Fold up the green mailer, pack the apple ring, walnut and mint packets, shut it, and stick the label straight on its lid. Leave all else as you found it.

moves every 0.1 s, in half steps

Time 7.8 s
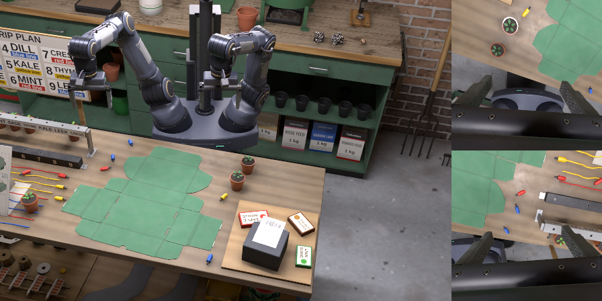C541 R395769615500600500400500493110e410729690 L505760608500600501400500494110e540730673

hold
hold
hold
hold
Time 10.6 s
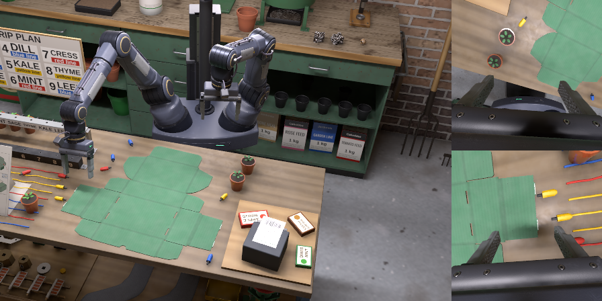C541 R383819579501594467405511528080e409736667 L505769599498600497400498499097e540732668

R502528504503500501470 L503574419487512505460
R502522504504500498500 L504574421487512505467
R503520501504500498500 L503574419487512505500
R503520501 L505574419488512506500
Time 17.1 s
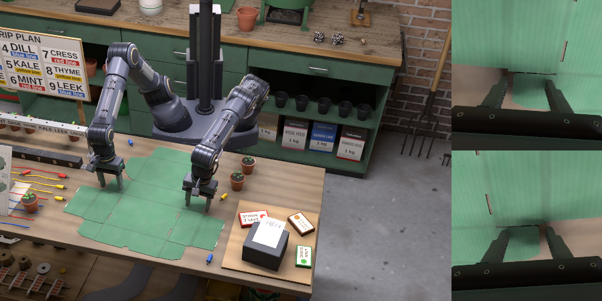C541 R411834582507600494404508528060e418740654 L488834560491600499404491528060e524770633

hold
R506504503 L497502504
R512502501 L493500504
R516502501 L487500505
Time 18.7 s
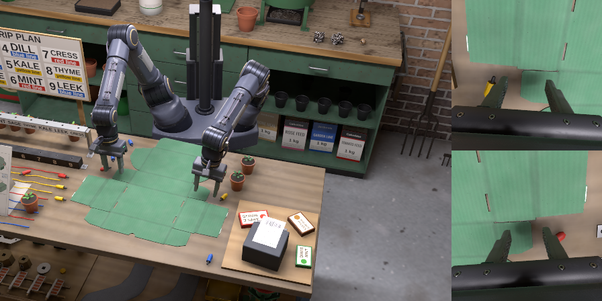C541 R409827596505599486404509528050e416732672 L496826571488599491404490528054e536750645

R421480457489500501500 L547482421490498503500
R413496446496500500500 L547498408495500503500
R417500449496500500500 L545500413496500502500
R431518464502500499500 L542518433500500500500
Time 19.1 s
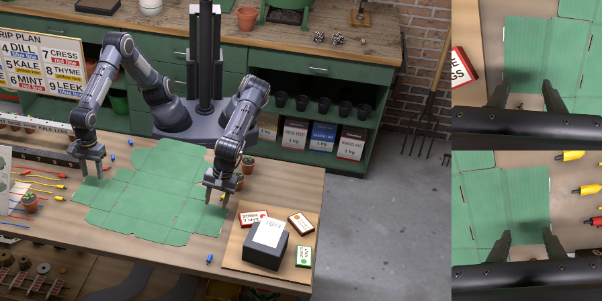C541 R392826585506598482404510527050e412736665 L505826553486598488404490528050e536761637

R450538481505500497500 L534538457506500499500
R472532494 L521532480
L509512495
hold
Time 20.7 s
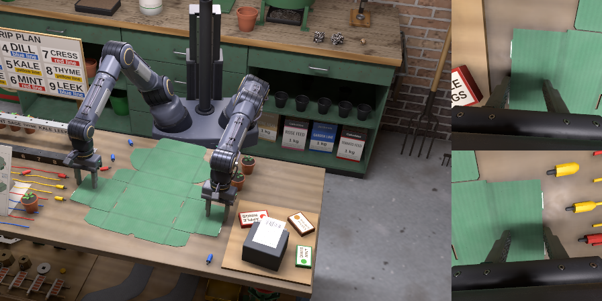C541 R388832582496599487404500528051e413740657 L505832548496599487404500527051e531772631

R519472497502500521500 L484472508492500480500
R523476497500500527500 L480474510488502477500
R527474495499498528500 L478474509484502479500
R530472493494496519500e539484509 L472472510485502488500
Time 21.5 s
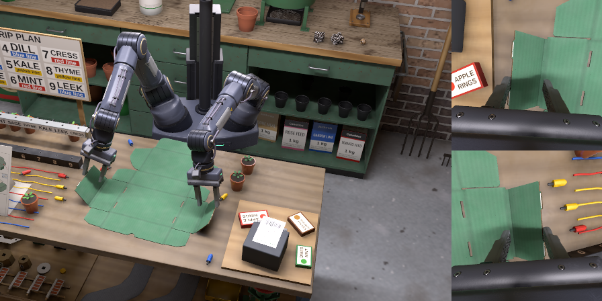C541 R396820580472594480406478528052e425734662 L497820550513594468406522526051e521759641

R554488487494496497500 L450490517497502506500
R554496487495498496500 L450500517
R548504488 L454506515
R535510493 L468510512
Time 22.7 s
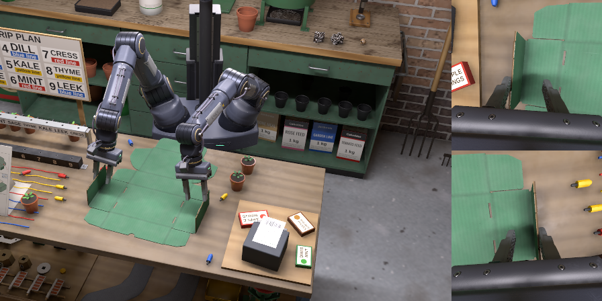C541 R403821576487596474404494528029e423734662 L488817553512593466406522526051e517758643

R475506508493500483464
R481502507
R489498506
hold
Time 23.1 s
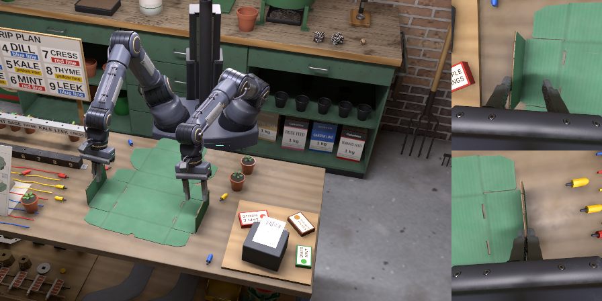C541 R399822577492596472404500528002e419734664 L488817553512593466406522526051e517758643

hold
L499510503
L502492504
R502498504500500500500 L506472508500502504460
R506498512 L512460532498502510460
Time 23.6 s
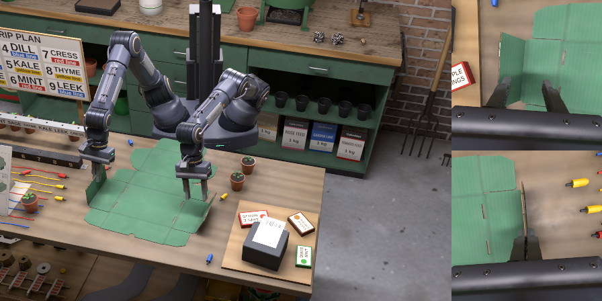C541 R399822577492596472404500528002e419734665 L488815553511594467406521527050e517757643

R510498524 L514458562498500517460
R516498535 L515468585498500522460
R516498539500498500500 L514476592498502522468
R514500536 L512480593498502522500
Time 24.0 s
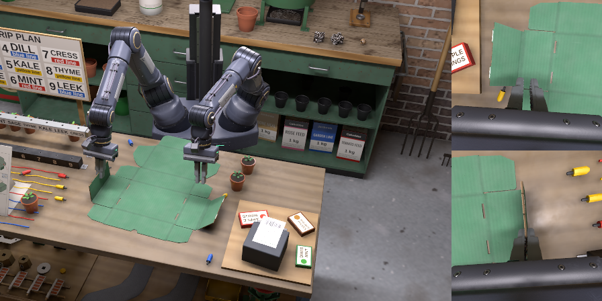C541 R402822583492596472404500528002e419732670 L491809568499593465404509527003e530740657

R509500527 L512480584499502519500
R507500517 L508488554500500513500
L505496522
L502502504
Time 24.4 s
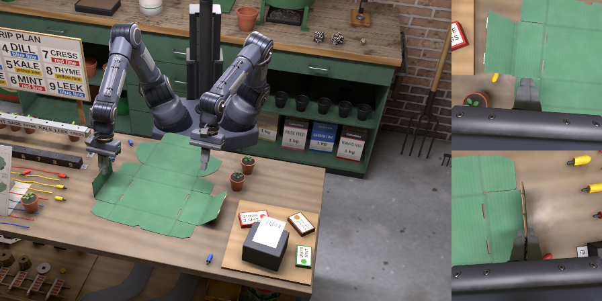C541 R403822587492596472404500527002e418731673 L493806580489593464404500527000e538733666

hold
hold
L473528483
L443558464
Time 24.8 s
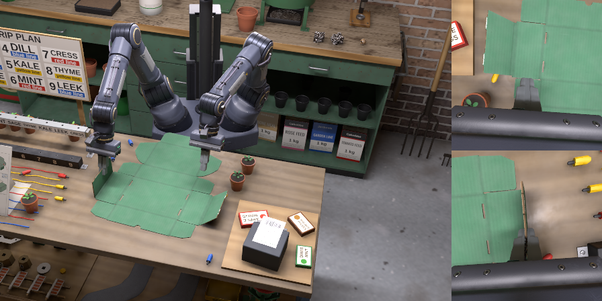C541 R403822587492596472404500527002e418731673 L491808578490593464404500527000e537735664

L428574456
L430572457
L439570460
L448568464
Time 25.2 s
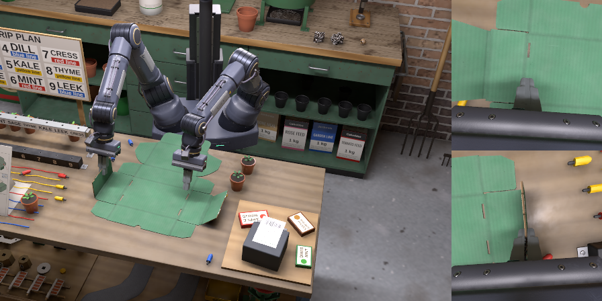C541 R403822586493596472404501527002e418731673 L477824569490593465404500527000e524745653

L465562471
R501498502501500502540 L480554479
R501498502501500502540 L494532488
R499498503500500500540
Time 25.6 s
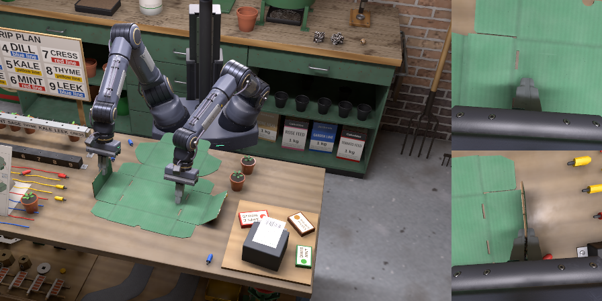C541 R403822586492596472404500527002e418731673 L471833565490593464404500527000e519752648

R502498504500500500540 L500504500500500500510
R503498501500500500540 L500500500500500500505
R504498500500500500540 L501498502
R503498501500500500531
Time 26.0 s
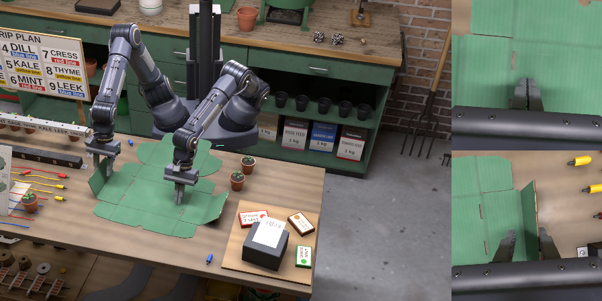C541 R403822586493596472404501527042e418731672 L471833565490593464404500527009e518752647

hold
hold
hold
hold
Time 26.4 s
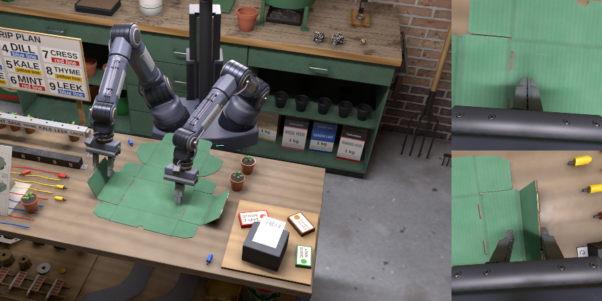C541 R403822586493596472404500527042e418731672 L471833565490593464404500527000e518752647

hold
hold
hold
L501502502
R499498503 L501506502
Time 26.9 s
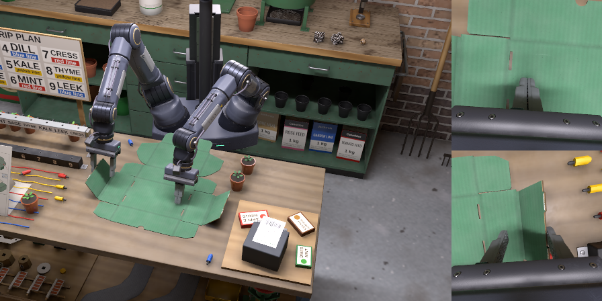C541 R403822586493596472404500527060e418731672 L471833565490593464404500527000e518752647

R492496506 L497506504
R483494511 L493506504500502500500
R477490512500502500500 L487506505
R475484513498500501500 L485506506
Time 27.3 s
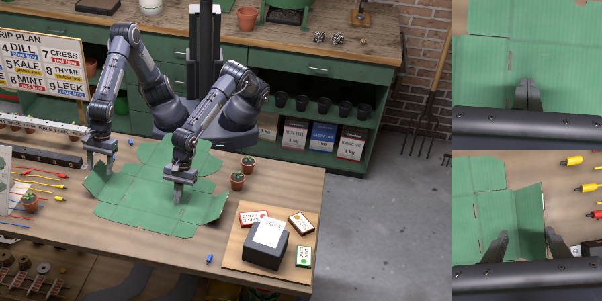C541 R399821588492596472404501528060e417730674 L470833565490593464404500528000e518752647

R484476508498486501500
R494472505497472499500 L496502509
R500472500497464499500 L501476524
R504470498496462497500 L503446546498500501500
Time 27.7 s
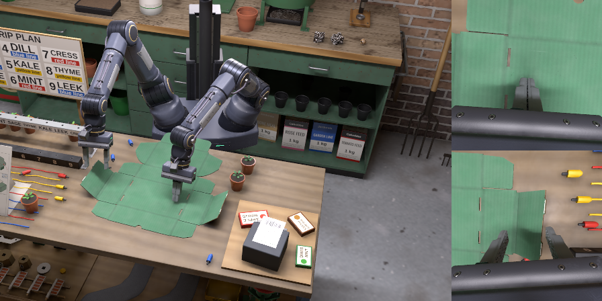C541 R397816588499595469400501508060e415730678 L469831568490593464404500528000e517751648

R507472496496462497500 L503434566496500502500
R509478495495462498500 L502454582496500502500
R511484490496462500500 L501472589496500502500
R512486485497462499500 L501482597
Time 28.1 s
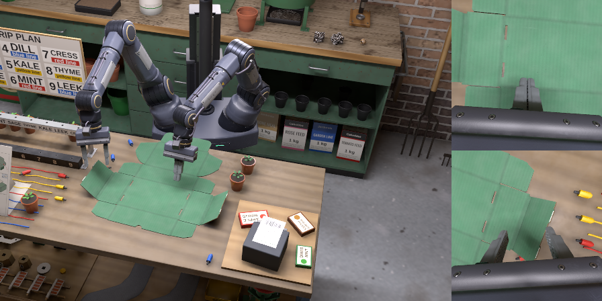C541 R399812587508594468402502481060e412731678 L469822585488591461404500528000e522739661

R515492481496462497500 L502488598498500501500
R515498481496462497500 L502492596497500499500
R514502484496462497500 L502492596496500500500
R513506486496462497500 L502492598
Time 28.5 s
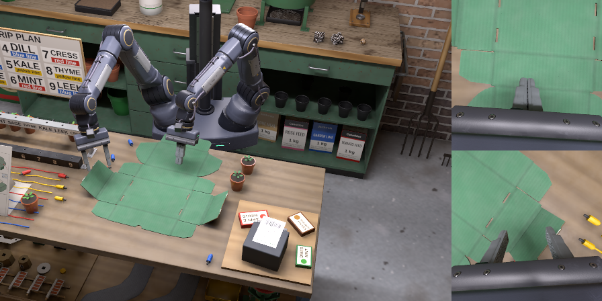C541 R402812583519593470411503455060e411733673 L469820604488590459404500528000e525731676

R510512488496462500500 L502494598498500501500
R511516490496462500500 L502494598498500501500
R510522493496462497500 L502494598496498502500
R508524494496464497500 L502492596
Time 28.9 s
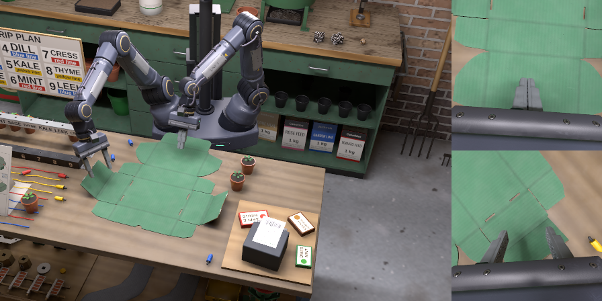C541 R403816580528592474426503433060e408736668 L470819624487589457404500528000e529726689

R508524494495462498500 L502492596498500501500
R509524495496462500500 L502494598498500501500
R509524495497462499500 L502496598497500499500
R508524494496462497500 L502502596497500499500
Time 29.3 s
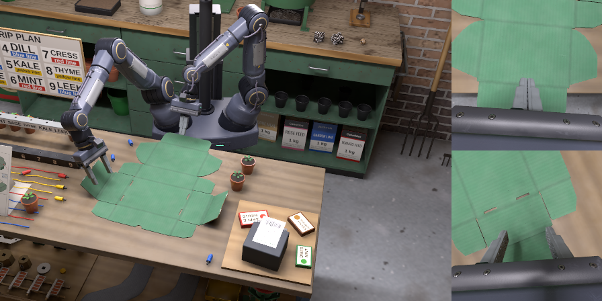C541 R405821579535591480448502415060e405740662 L470818644487588455404500528000e534723700

R506526495496464497500 L501516589496500502500
R507526496496464497500 L500536586496500502500
R505526497497470499500 L498552578
R505526497497476499500 L497564567498500501500
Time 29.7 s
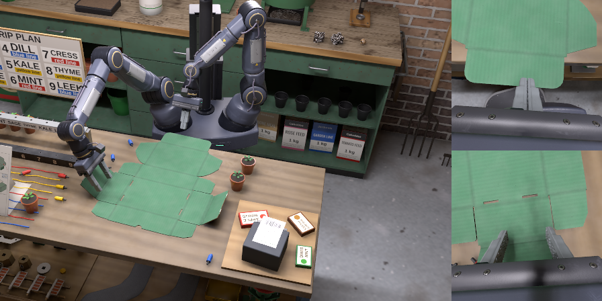C541 R406827578541591487469501405060e403746656 L469826660486587453404500528000e534723708

R504528498 L494570541498500501500
R504530500498496501500 L494572514
R503530501 L492566489
R501526502500500500500 L492558477
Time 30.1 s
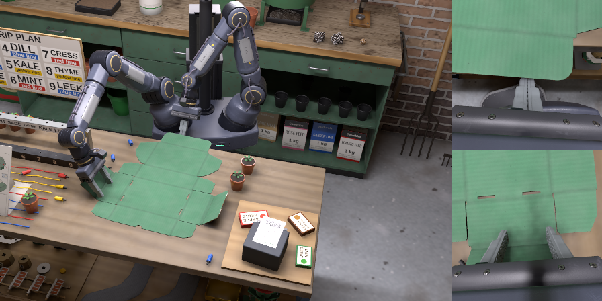C541 R406833577541590488473500404060e402748654 L468841662486587452404500527000e518726712

R501516502 L497534481
L501512493
hold
hold
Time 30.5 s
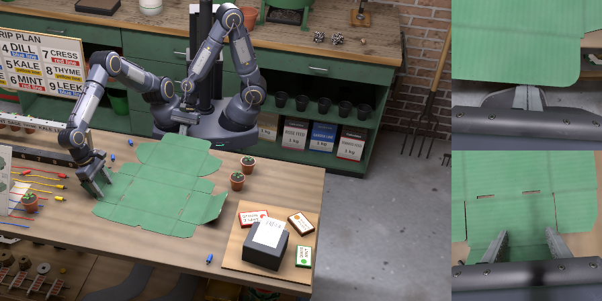C541 R406833577542590488473500404060e401749653 L467844660486587452404500528000e512728711

L501474497496500502500
L499448494494498501500
L500434491492498502500
L499432489492500502500
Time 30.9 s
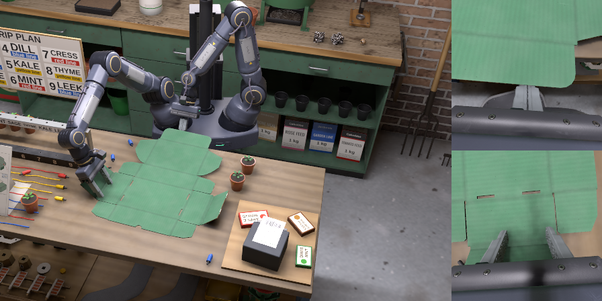C541 R406833577542590488473500404060e401749653 L467834659486584448404500527000e520725711

L496432484488500504500
L494428480487500505500
L495426478484500504500
L494424476482500505500
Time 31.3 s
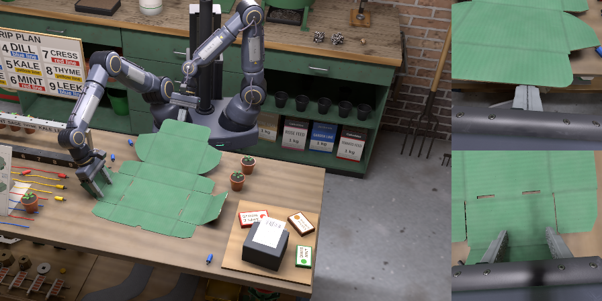C541 R406833577542590488473500404060e401749653 L466819655483579441404500527000e531723712

L493428474480500506500
L492436472480500506500
L491436471480500506500
L491438471480500506500
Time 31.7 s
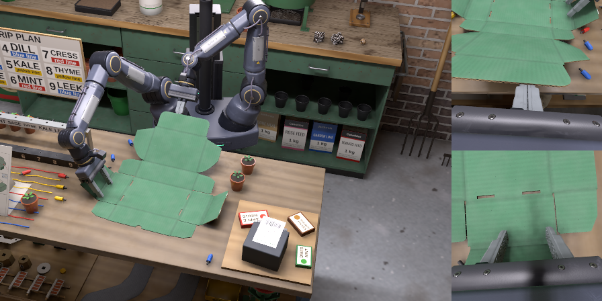C541 R406833577542590488473500404060e401749653 L464806650480570431404500527000e537723713

L490440463472500508500
L486446451466498509500
L477474426463498510500
L468506404463500510500
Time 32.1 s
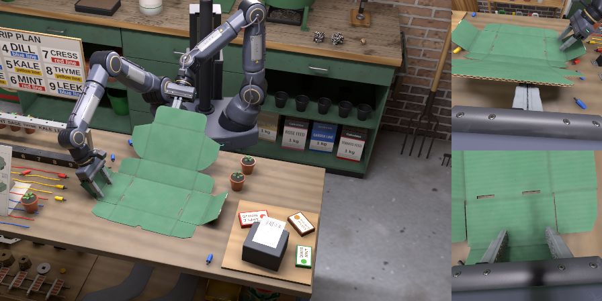C541 R406833577541590488473500404060e401749653 L461798637477550417404500526000e533723716

L464530401470500507500
L463538407482500505500
L468534422496502502500e411526472
L476528436508502498500
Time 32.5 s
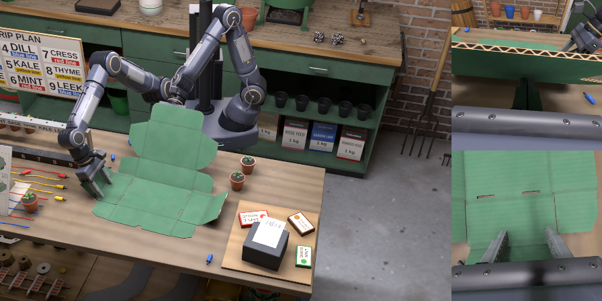C541 R406833577542590488472500404060e401749653 L453805619476542412404500527000e510729714

L479520446514500497500
L475520448519500497500
L467530436526500493500
L458542427533500490500
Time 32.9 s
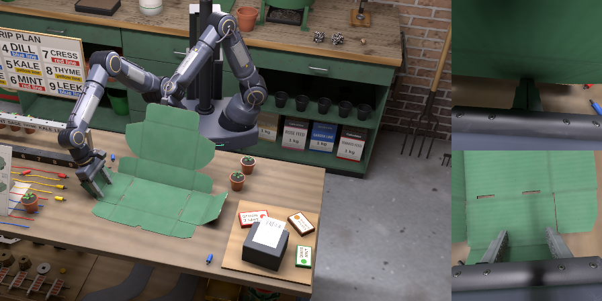C541 R406833577542590488472500404060e401749653 L447811607478556420404500526000e505731701

L454550429536500490500
L454552434538502491500
L466542443538502491500
L481530447537500490500
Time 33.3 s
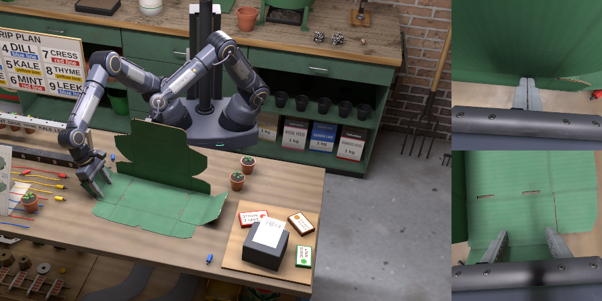C541 R406833577542590488472500404060e401749653 L439820594483577438404500526000e505738674

L489524456534500491500
L492526463530502493500
L493530474524502494500
L497530481520500494500
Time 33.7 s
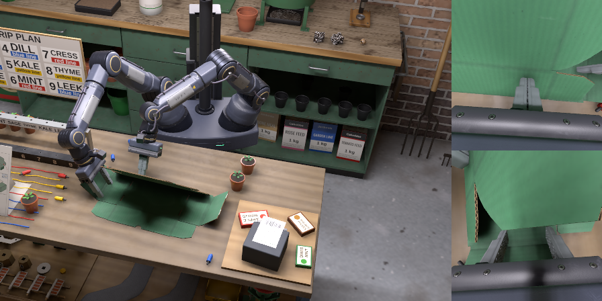C541 R406833577542590488472500404060e401749653 L437825587487588455404500527000e505748658

L498522492512500496500
L502512499
hold
hold
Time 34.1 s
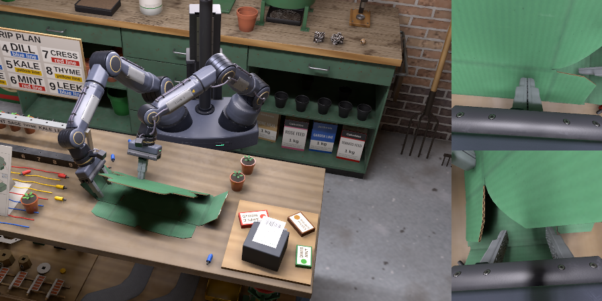C541 R406833577542590488472500404060e401749653 L436826586487590458404499527000e505751655

hold
hold
hold
hold
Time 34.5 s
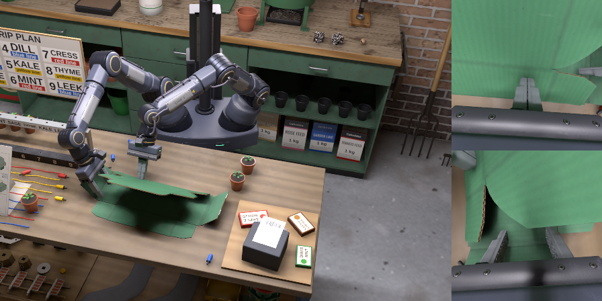C541 R406833577542590488472500404060e401749653 L436826586487590457404499527000e505751655

hold
hold
hold
hold
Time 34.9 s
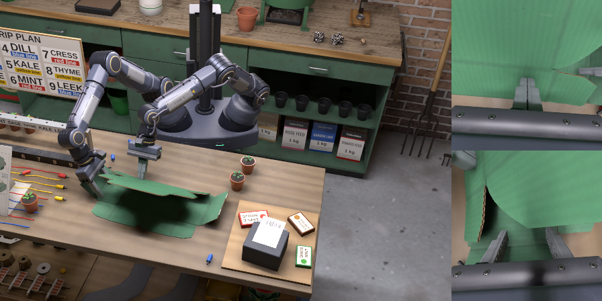C541 R406833577542590488472500404060e401749653 L436826586487590457404499527000e505751655

L507492521488500502500
L512476541473500505500
L515468555463500508500
L516474557464498510500
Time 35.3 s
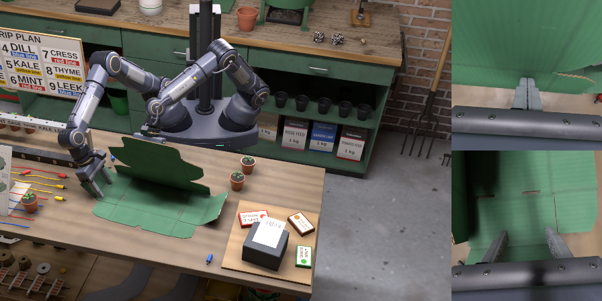C541 R406833577542590488472500404060e401749653 L439822593484579441404500527000e506742666

L516484557464500510500
L522488559466500509500e472468611
L535484563472500508500
L551474568479500507500
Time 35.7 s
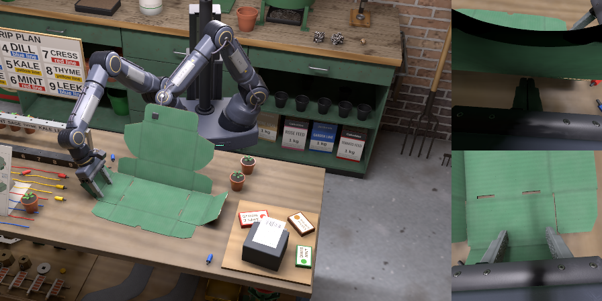C541 R406833577542590488472500404060e401749653 L444819606479564426404500527000e502734688

L565464568485500506500
L569458563490498503500
L574454561500498500500
L576452555508498498500
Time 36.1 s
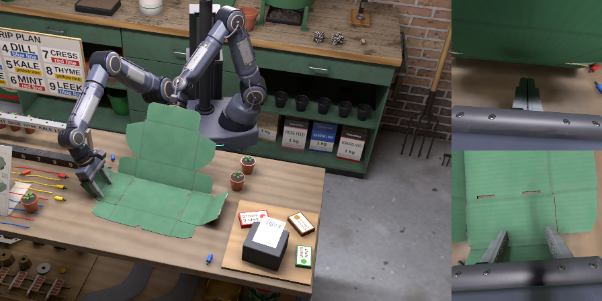C541 R406833577542590488472500404060e401749653 L459810619478560423404500527000e513727705

L577450552513498495500
L574450552515498494500
L575448553517500493500
L573450550516500496500
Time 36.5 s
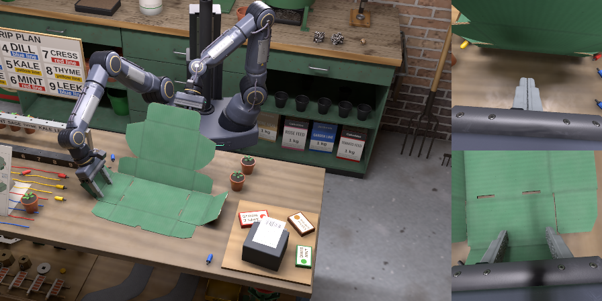C541 R406833577542590488472500404060e401749653 L474800629480568430404500527000e541723706

L548470531510500497500
hold
L502498504
hold
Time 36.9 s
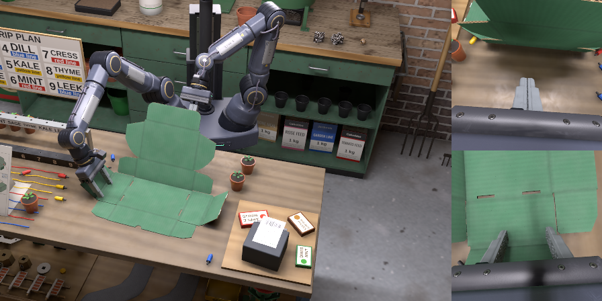C541 R406833577542590488472500404060e401749653 L478797632480570432404500527000e551723707

L501498502
R502506504e504496495 L501494502e498494501
R502496504e504484495 L501484502e498484501
R502482504e503472496 L501470502e497470499
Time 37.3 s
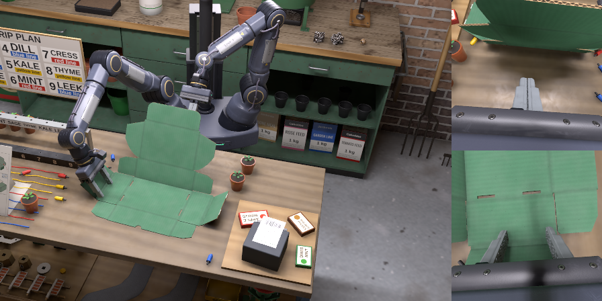C541 R406833577541590488473500404060e402748653 L478795632481570432404500527000e551722707

R502462504e499460498 L501458502e499460498
R501448502e501454502 L502450504e502456499
R501440502e502452504 L503442501e504456500
R501444502e501454502 L503446501e503456501
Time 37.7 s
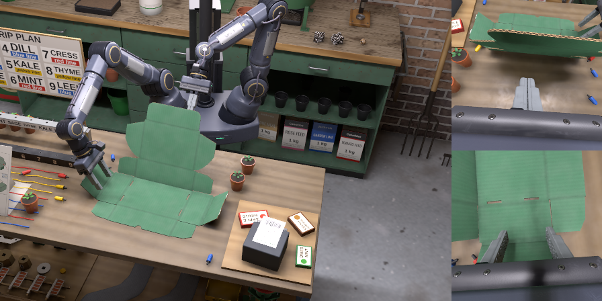C541 R406822577541590488473500404060e402739653 L478784632481570432404500527000e552714707

R501452502e500456500 L501454502e499456498
R501458502e499458498 L502460504e497456499
R501456502e499456498 L501456502e497456499
R504454503e500456500 L501454502e498454501
